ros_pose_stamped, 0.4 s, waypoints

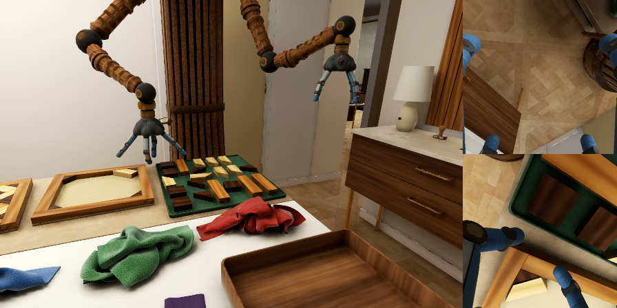R 403 -381 72, 0 0 -100, 93 -37 0, 64, tips 0 -42 178, 144 0 159, 0 42 179, -141 0 162. L 680 392 337, 0 0 -100, 0 -100 0, 195, tips 0 110 179, 110 0 179, 0 -110 179, -110 0 179. Base. Camera 1557 -540 466, -85 41 -32, 43 90 1
right_pose: {position: {x: 0.4032, y: -0.3815, z: 0.0717}, orientation: {x: 0.828, y: 0.560, z: 0.000, w: 0.002}}
right_gripper: {position: 0.0641}
right_thumb: {thumb_x: 0.0000, thumb_y: -0.0420, thumb_z: 0.1784}
right_index: {index_x: 0.1441, index_y: 0.0000, index_z: 0.1588}
right_middle: {middle_x: 0.0002, middle_y: 0.0416, middle_z: 0.1786}
right_ring: {ring_x: -0.1411, ring_y: 0.0000, ring_z: 0.1620}
left_pose: {position: {x: 0.6800, y: 0.3915, z: 0.3373}, orientation: {x: -1.000, y: 0.000, z: 0.001, w: 0.001}}
left_gripper: {position: 0.1954}
left_thumb: {thumb_x: 0.0000, thumb_y: 0.1097, thumb_z: 0.1788}
left_index: {index_x: 0.1097, index_y: 0.0000, index_z: 0.1788}
left_middle: {middle_x: 0.0000, middle_y: -0.1098, middle_z: 0.1788}
left_ring: {ring_x: -0.1098, ring_y: 0.0000, ring_z: 0.1788}
base: {forward: 0.0000, left: 0.0000, turn_left: 0.000}

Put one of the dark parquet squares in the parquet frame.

right_pose: {position: {x: 0.3958, y: -0.3196, z: 0.0643}, orientation: {x: 0.749, y: 0.663, z: 0.000, w: -0.002}}
right_thumb: {thumb_x: 0.0000, thumb_y: -0.0413, thumb_z: 0.1784}
right_index: {index_x: 0.1451, index_y: 0.0000, index_z: 0.1576}
right_middle: {middle_x: 0.0002, middle_y: 0.0414, middle_z: 0.1787}
right_ring: {ring_x: -0.1461, ring_y: 0.0000, ring_z: 0.1570}
left_pose: {position: {x: 0.6799, y: 0.3916, z: 0.3372}, orientation: {x: -1.000, y: 0.000, z: 0.001, w: 0.000}}
base: {forward: 0.0000, left: 0.0001, turn_left: 0.000}
